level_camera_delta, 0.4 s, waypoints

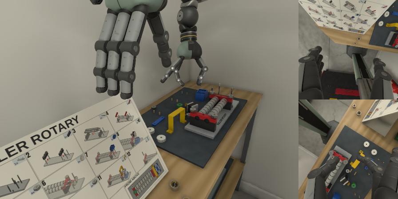R 140 232 631, 0 94 -35, -100 2 4, 44, tips 0 -32 145, 23 103 129, 0 30 147, -23 102 130. L -13 80 287, 0 100 1, 55 0 83, 126, tips 0 76 145, 23 -74 147, 0 -74 147, -23 -74 147. Base. Camera 473, -3 43 90, 100 6 0

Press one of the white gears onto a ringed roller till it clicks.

R335498521457490506501t500500500i500500500m500500500r500500500 L499500499 B500500500
